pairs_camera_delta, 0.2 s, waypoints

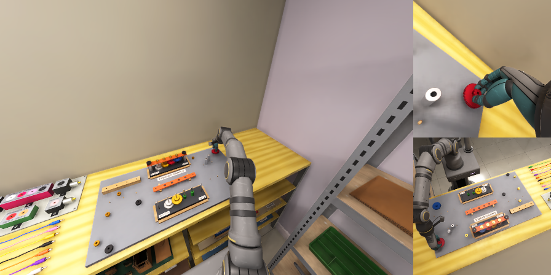R 59 78 920, 0 83 55, -24 -53 81, 10, tips 12 27 105, 20 50 106, 5 49 105. Base. Camera 624, 0 -83 -55

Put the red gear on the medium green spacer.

position x=-10 y=-13 z=-34 rotation rx=+0.1 ry=-0.4 rz=-0.3 grip=-10 thumb thumb_x=+2 thumb_y=+9 thumb_z=-2 index index_x=-1 index_y=-7 index_z=-2 middle middle_x=+0 middle_y=-3 middle_z=-1
